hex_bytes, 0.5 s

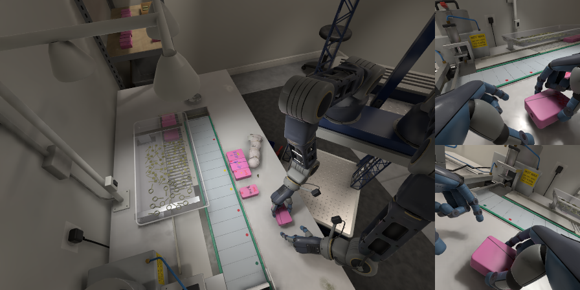R 215 804 274, 12 89 -43, -97 0 -26, 32, tips 12 9 105, 13 68 105, 5 37 53, -9 36 48. L 238 788 198, -18 75 64, 96 1 26, 44, tips 13 0 105, 13 -78 105, 5 -36 62, -8 -33 56. Camera 839, -4 79 61, 100 5 0

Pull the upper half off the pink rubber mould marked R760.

7D080386F8008007FFCBC8008008008008008008008008008008008007FC807808800800800723800800800800800800800800800800800800
